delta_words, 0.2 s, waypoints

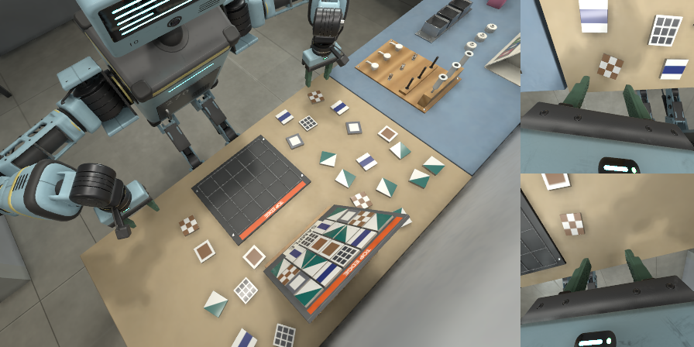R -360 665 204, 0 100 0, -78 0 -62, 62. L 154 694 690, 1 100 -1, -91 0 -42, 62. Base. Camera 774, -6 90 43, 100 7 0

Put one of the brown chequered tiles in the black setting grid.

R right 48 down 1 near 26 cw 1 L right 2 down 27 near 11 cw 6
